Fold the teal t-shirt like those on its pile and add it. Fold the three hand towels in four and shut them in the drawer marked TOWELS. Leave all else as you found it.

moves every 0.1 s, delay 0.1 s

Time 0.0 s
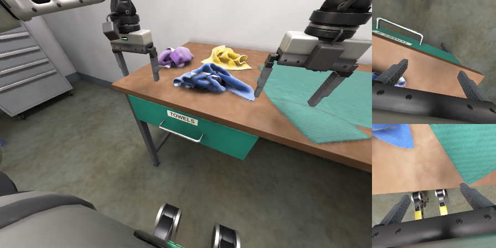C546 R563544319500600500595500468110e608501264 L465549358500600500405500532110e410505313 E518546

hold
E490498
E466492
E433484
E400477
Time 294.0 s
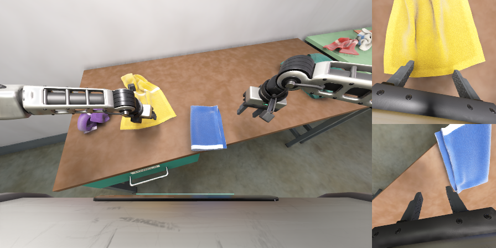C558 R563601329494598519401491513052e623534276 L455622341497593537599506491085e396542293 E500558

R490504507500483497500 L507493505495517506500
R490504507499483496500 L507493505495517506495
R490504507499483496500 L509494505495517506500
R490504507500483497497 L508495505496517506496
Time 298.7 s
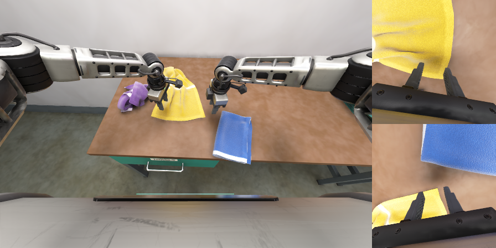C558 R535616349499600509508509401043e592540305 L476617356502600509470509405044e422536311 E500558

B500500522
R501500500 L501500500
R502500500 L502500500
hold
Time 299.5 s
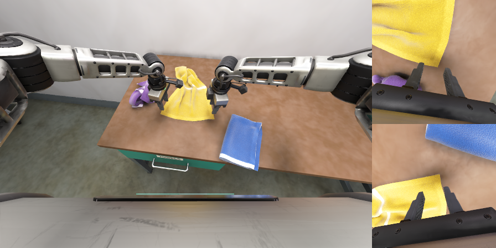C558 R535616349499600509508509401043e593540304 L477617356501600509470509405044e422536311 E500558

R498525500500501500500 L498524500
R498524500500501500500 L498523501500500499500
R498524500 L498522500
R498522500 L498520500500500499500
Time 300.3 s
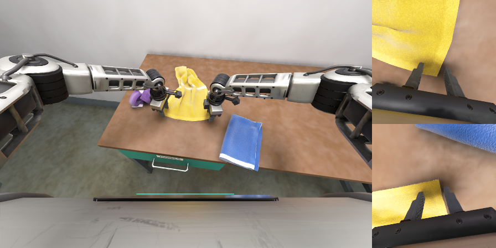C558 R534631349499600509507509401043e588548305 L476631356503600509470509405044e425544310 E500558

hold
R500500500 L500501500
R500501500 L500503500
L500504500
R500501500 L500503500
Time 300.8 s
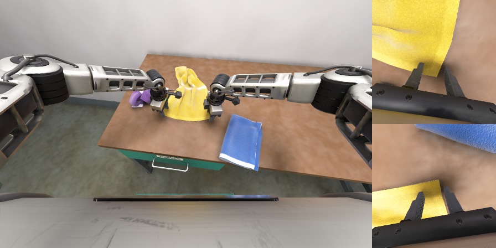C558 R534632349499600509507509401043e588548305 L476632356503600509470509405044e425544310 E500558

R500501500 L500503500
R500502500 L499503500
L499503500
L500503500
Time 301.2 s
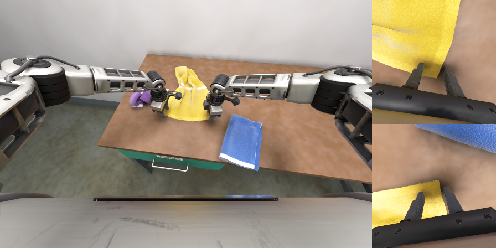C558 R534632349499600509507509401043e588548305 L475633356503600509470509405044e425545310 E500558

L500503500
R500501500 L500503500
L500503500
R500502500500501500495 L501503500500500500494
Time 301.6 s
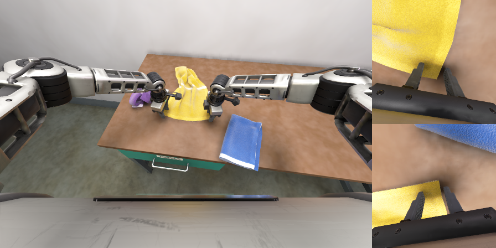C558 R534632349499600509507509401043e588548305 L475634356503600509470509405044e426546310 E500558

R500501501 L501503501
R500501503501500500492 L501503502501500500489
R499501504 L501503504502500499500
R499502503502500500495 L501502504502500499494
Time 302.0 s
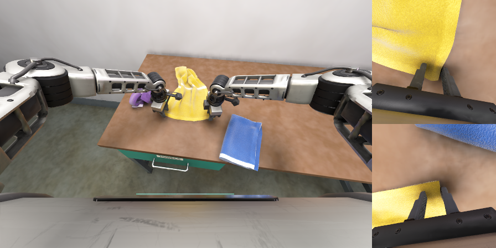C558 R534633350500600510506510401033e587549305 L476635356502600509470509405034e426546310 E500558

R500502503 L501502505502500499500
R501501503502500500495 L501502504502500500494
R500501504 L501502505502500499500
R499502503502500500495 L501502504502500499495
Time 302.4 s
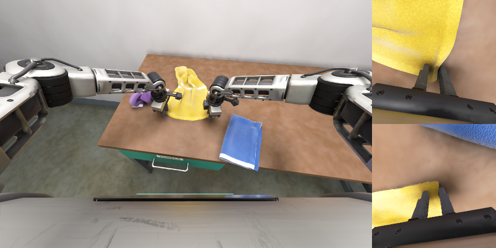C558 R534633351500599512506512401023e587549305 L476635358503599511470511405023e426546310 E500558

R499503503 L501502504
R500503503501500501495 L501502503502500500495
R500502504502500501500 L501502504502500500500
R500501503502501500493 L501502503502500499493
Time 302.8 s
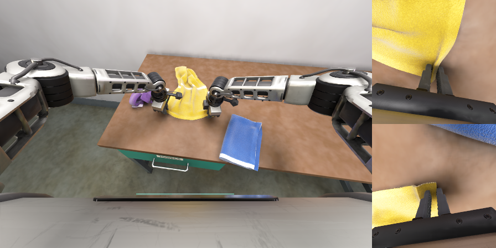C558 R534634352499599514506514401013e587549305 L476635359504599514470514406013e426546310 E500558

R500502503502501500493 L501502503502500499494
R500501504502500500495 L501502503
L501502502501500500500
R500502501 L500503501
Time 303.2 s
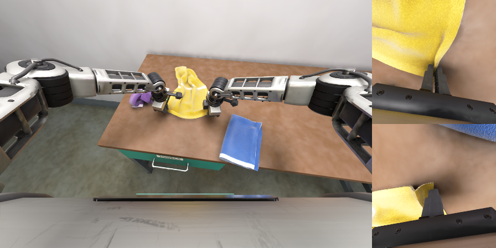C558 R534634353499598517505517402000e587550305 L477635361505599516470517406006e426546310 E500558

R500502501
hold
hold
R500498500497500500511
R500494499495500500526
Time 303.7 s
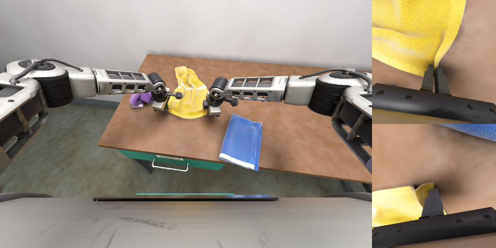C558 R534634353499598518506518402000e587550305 L477635361505598517470517406006e426546310 E500558

R500491498494500499500
R500490498493499499518
R500490498493499500500
R500491498494500500500
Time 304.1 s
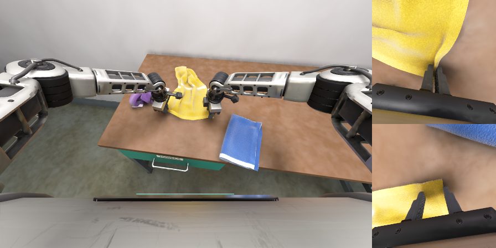C558 R534631352500600509506509401044e586548306 L477635361505598517470517406006e426546310 E500558

R500495498496500500500
hold
R500500500
hold
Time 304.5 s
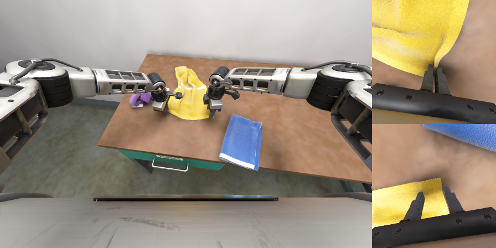C558 R534628352499600503506503400044e585547306 L477635361505598517470517406006e426546310 E500558

R500501500
R500504499
R501507497500500499503
R501508497501501499500
R500507497
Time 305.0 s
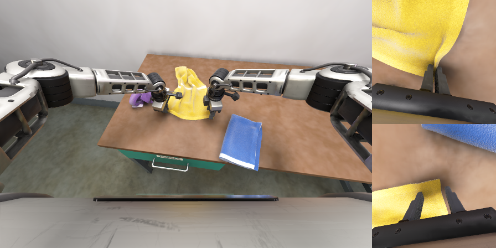C558 R534630351500600503506503400047e585548306 L477635361505598517470517406006e426546310 E500558

R500505498
R500502500
hold
hold
hold
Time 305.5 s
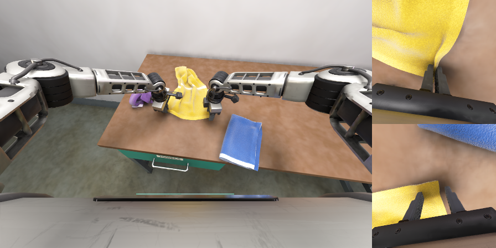C558 R534632350500600504506504400047e585548306 L477635361505598517470517406006e426546310 E500558

R500501500
R500503500
R500504500
R500504500
R500503500
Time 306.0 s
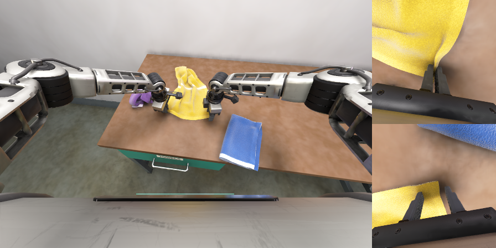C558 R534633350500600504506504400047e585549306 L477635361505598517470517406006e426546310 E500558

R500504501
R500504501
R500503500
hold
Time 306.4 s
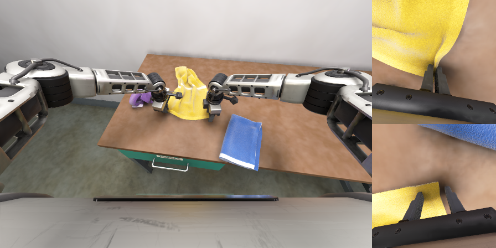C558 R534634350500600504506504400047e585550306 L477635361505598517470517406006e426546310 E500558

R500501501500500500493
R500501502
R500501503501500501493
R500502503
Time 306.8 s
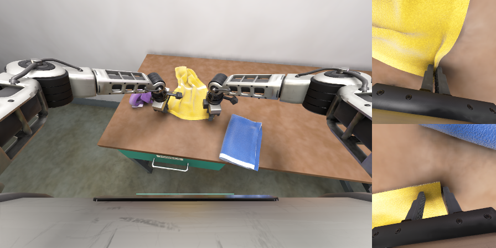C558 R534634351500600504506504400035e584550306 L477635361505598517470517406006e426546310 E500558

R500502503501500500494
R500502504501500500500
R500502504502500500494
R500502504
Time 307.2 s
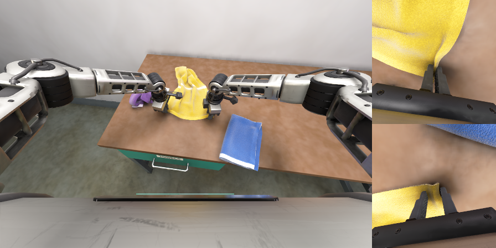C558 R534634352499600507506507400023e584550306 L477635361505598517470517406006e426546310 E500558

R500502503501499500495
R500503504501499500500
R500503503501500500495
R500502504501500500500
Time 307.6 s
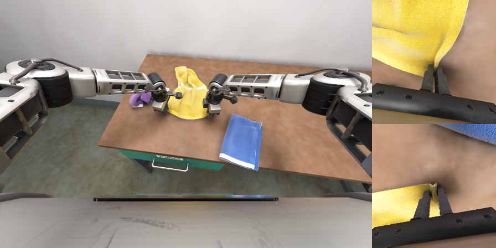C558 R534634354499600509506509401013e584550306 L477635361505598517470517406006e426546310 E500558

R500503503501500500493
R500503504501500500493
R500502503501500500500
R500503503
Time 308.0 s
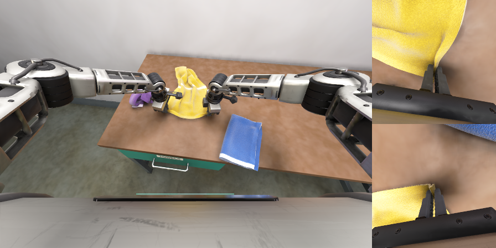C558 R534634355499599511506511401006e584550306 L477635361505598517470517406006e426546310 E500558

hold
R500503501500500500490
hold
hold
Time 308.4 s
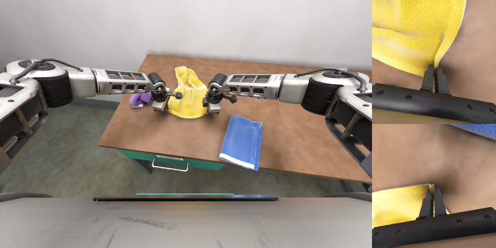C558 R534634355499599511506511401004e584550306 L477635361505598517470517406006e426546310 E500558

R501492500 L500492500
R501480501500500500500 L500480500500499500500
R500467504503501500500 L499466502501494500500
R500459507506503500500 L496458502503488499500
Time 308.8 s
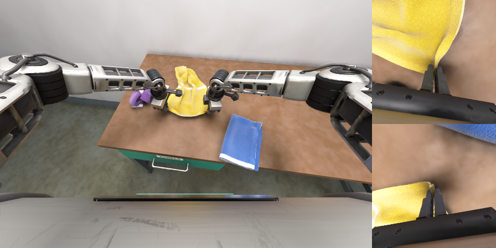C558 R534629355499599512506512401004e585548306 L477629360505598517471517406006e425544310 E500558

R501455512507503500500 L494454503504486499500
R501455515507503500500 L492455504504485499500
R501455514507503500500 L493455505504486500500
R501454510508503500500 L494455503505488500500
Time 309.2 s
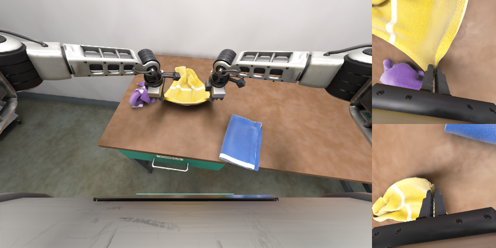C558 R534610360500598522502522402004e590539306 L474610362502597523492523403006e418534309 E500558

R500454505508502500500 L496454502507493500500
R499454503508501500500 L496454502508498500500
R498454502508500500500 L497453502508500500500
R498453502508500500500 L497454502508500500500e489476492
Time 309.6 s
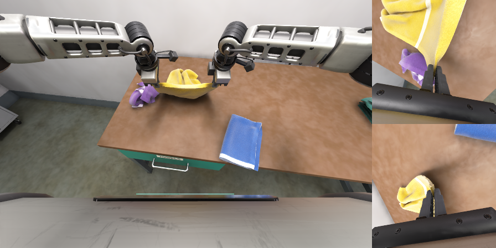C558 R534590363500594533500533406004e593530305 L472590363500594533500533406006e413524308 E500558

R498453501508500500500 L497453501508500500500e491475492
R498453501509500500500 L498454501507500500500
R499454501508500500500 L498454501507500500500
R498455500507500500500 L498454500507500500500
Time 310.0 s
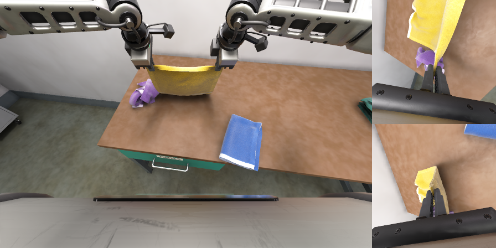C558 R533570363500590544500544410004e596522304 L471570364500590544500544410006e409515304 E500558

R498454497507500500500e502477495 L498453497507500500500
R498453494507500500500 L498454494506500500500
R499453491506500500500 L498454491506500500500
R499454489506500500500 L498454489506500500500
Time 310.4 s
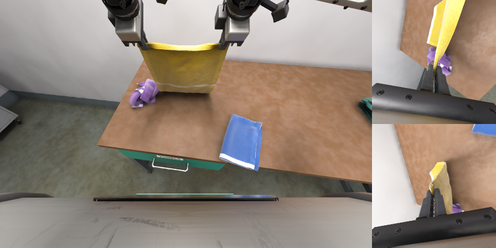C558 R533550361500585553500553415004e597512302 L470550362501585552500552415006e406507300 E500558

R499455487507500500500 L499455487506500501500e496479488
R499456485507500500500 L499456485506500501500e497479488
R499458484505501500500 L499458483506500500500e496481487
R498460482505500500500 L499460482505500500500
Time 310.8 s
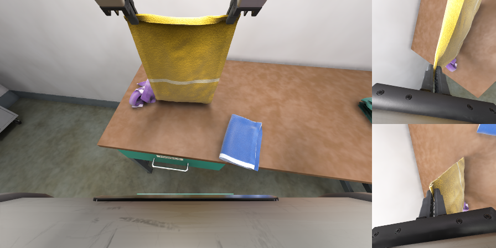C558 R532531355500580560500560420004e598504298 L470531356500580560500560420006e404499295 E500558

R498462479504500500500 L499462479504500500500
R500463476504500500500 L499463476503500500500
R499467474503500500500 L499467475503500500500
R499472476503500499500 L500472476503500500500
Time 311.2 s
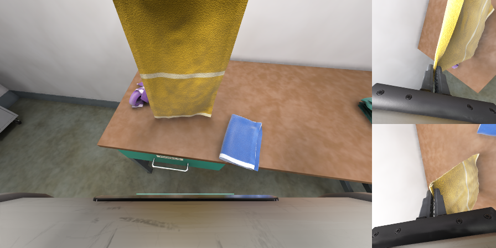C558 R532515346500576565500565424004e598497295 L469515347501576564500564424006e403492290 E500558

R499479481 L500479481
R500485486502500500500 L500485486501500500500
R500492493 L500492492
R500497498
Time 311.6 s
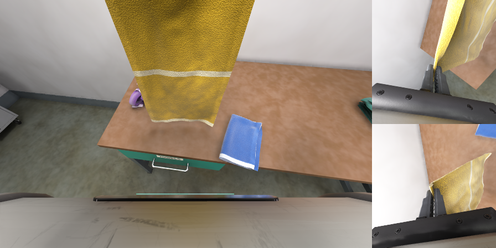C558 R531506338500574567500567426004e598491292 L469506339501575566500566425006e402488286 E500558

hold
hold
hold
hold
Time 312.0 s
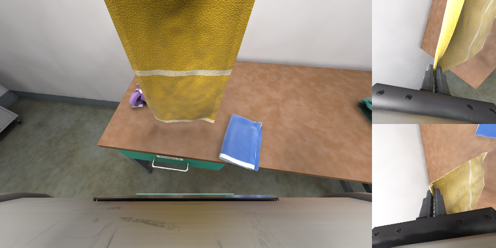C558 R531506338500574567500567426004e598491292 L469506339501575566500566425006e402488286 E500558

hold
hold
hold
hold
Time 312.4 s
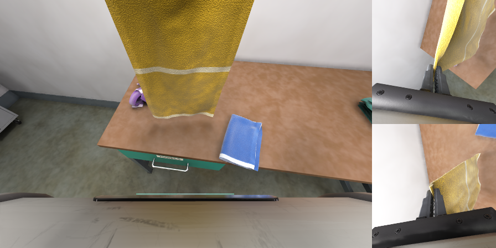C558 R531506338500574567500567426004e598491292 L469506339501575566500566425006e402488286 E500558

hold
hold
hold
hold
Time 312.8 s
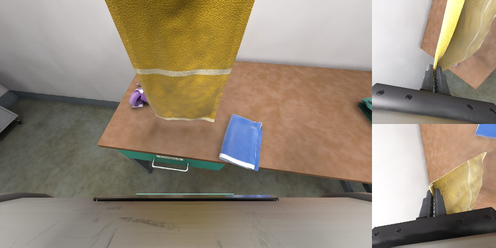C558 R531506338500574567500567426004e598491292 L469506339501575566500566425006e402488286 E500558

hold
hold
hold
hold
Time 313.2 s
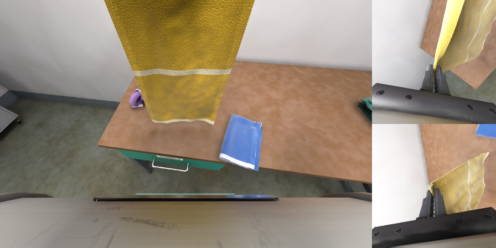C558 R531506338500574567500567426004e598491292 L469506339501575566500566425006e402488286 E500558

hold
hold
hold
hold
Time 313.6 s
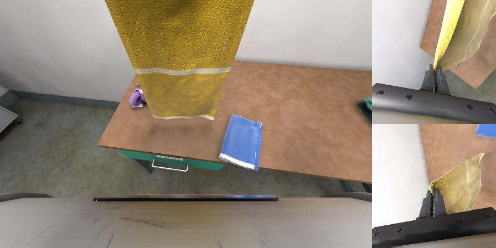C558 R531506338500574567500567426004e598491292 L469506339501575566500566425006e402488286 E500558

hold
hold
hold
hold
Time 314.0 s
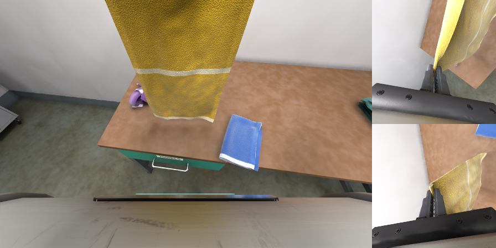C558 R531506338500574567500567426004e598491292 L469506339501575566500566425006e402488286 E500558

hold
hold
hold
hold
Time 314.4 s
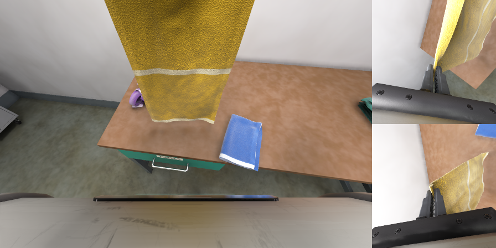C558 R531506338500574567500567426004e598491292 L469506339501575566500566425006e402488286 E500558

hold
hold
hold
hold
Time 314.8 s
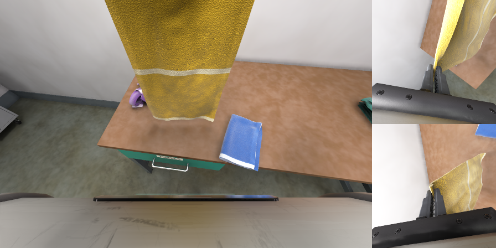C558 R531506338500574567500567426004e598491292 L469506339501575566500566425006e402488286 E500558

hold
hold
hold
hold
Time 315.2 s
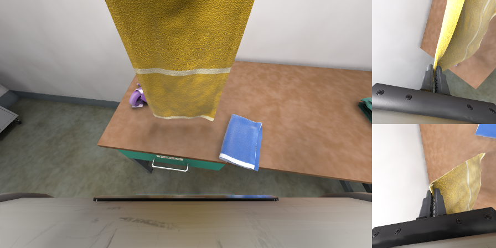C558 R531506338500574567500567426004e598491292 L469506339501575566500566425006e402488286 E500558

hold
hold
hold
hold
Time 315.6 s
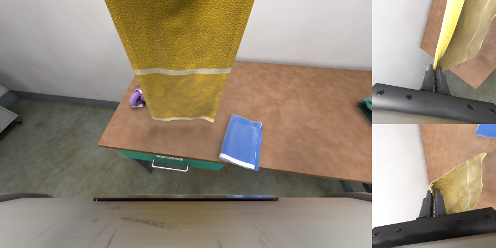C558 R531506338500574567500567426004e598491292 L469506339501575566500566425006e402488286 E500558

hold
hold
hold
hold
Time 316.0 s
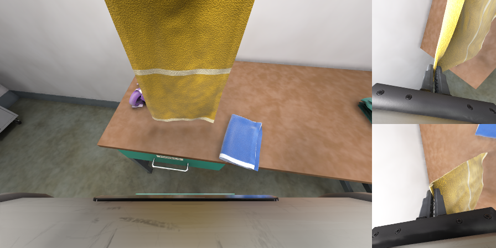C558 R531506338500574567500567426004e598491292 L469506339501575566500566425006e402488286 E500558

hold
hold
hold
hold
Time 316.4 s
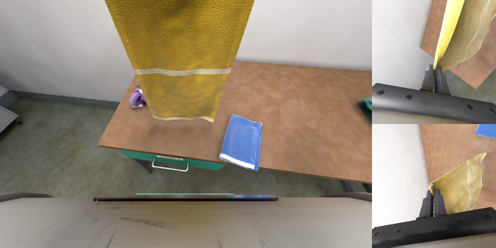C558 R531506338500574567500567426004e598491292 L469506339501575566500566425006e402488286 E500558

hold
hold
hold
hold
hold
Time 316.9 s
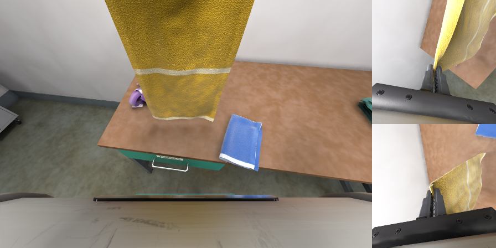C558 R531506338500574567500567426004e598491292 L469506339501575566500566425006e402488286 E500558

hold
hold
hold
hold
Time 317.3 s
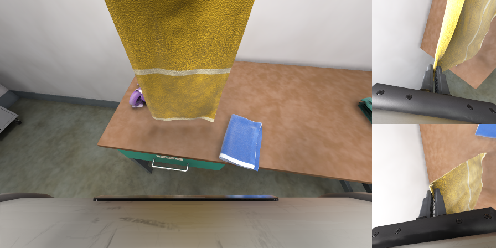C558 R531506338500574567500567426004e598491292 L469506339501575566500566425006e402488286 E500558

hold
hold
hold
R501500492500501500500 L499499493
R501499483499501500500e502494494 L499499484499500501500
